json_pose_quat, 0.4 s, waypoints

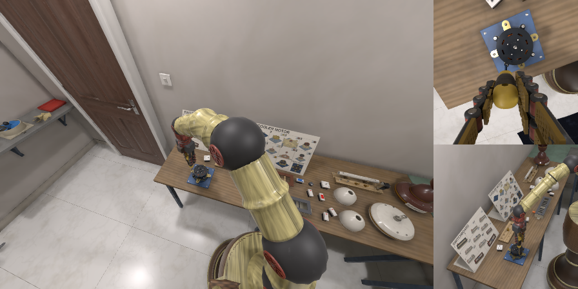R 522 393 239, 0 0 -100, -54 -84 0, 31. Base. Camera 53 201 958, 64 4 -77, 7 -100 0
{"arm": {"position": [0.522, 0.393, 0.239], "rotation": [0.001, -0.960, 0.280, 0.000], "gripper": 0.031}, "base": [0.000, 0.000, 0.000]}

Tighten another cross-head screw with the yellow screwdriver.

{"arm": {"position": [0.522, 0.393, 0.242], "rotation": [0.001, -0.960, 0.281, -0.001], "gripper": 0.022}}
